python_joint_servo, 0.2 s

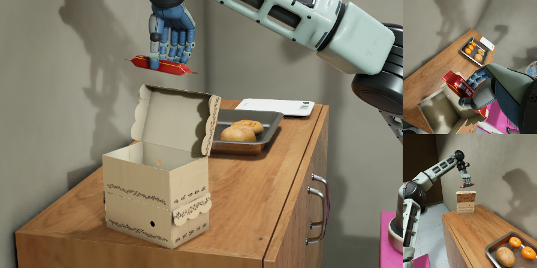R joints 101 -58 76 58 34 113 91, 757 333 285, 15 12 -98, -2 -99 -12, 29, tips 12 17 105, 18 59 105, 4 59 105, -11 57 103, -24 56 92. Camera 405 1366 462, 25 -93 -27, -97 -26 -1
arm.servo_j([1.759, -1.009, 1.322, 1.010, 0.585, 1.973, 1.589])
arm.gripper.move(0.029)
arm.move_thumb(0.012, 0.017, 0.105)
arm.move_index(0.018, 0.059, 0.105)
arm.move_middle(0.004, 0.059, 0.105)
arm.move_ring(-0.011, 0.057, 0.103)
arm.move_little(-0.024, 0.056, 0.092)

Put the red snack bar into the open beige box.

arm.servo_j([1.806, -1.011, 1.437, 0.886, 0.612, 2.005, 1.787])
arm.gripper.move(0.015)
arm.move_thumb(0.013, 0.031, 0.102)
arm.move_index(0.018, 0.052, 0.104)
arm.move_middle(0.003, 0.058, 0.104)
arm.move_ring(-0.010, 0.054, 0.103)
arm.move_little(-0.023, 0.056, 0.092)
